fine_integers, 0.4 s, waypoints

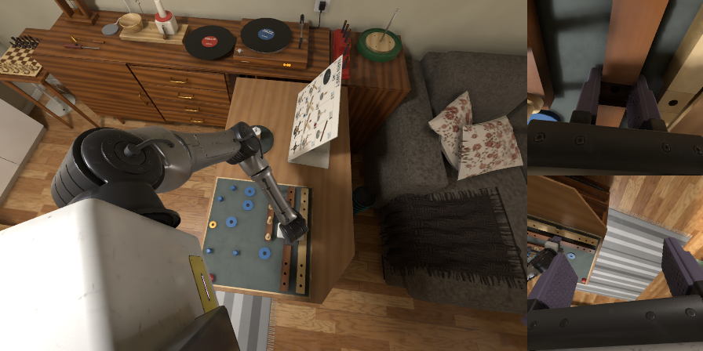R 546 -251 513, 0 0 -100, 0 -100 0, 94. L 317 108 23, 0 0 -100, 86 -51 0, 30. Base. Head 66 68. Camera 183 52 907, 16 35 -92, 91 -41 0
54559,-25135,51335,31412,-1,11,9400,31683,10790,2316,27324,15472,59,2997,0,0,0,11505,11809

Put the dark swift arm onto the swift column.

54559,-25135,51337,31412,4,15,9400,31743,10928,3165,27318,15467,66,18,1,4,-3,11486,11810
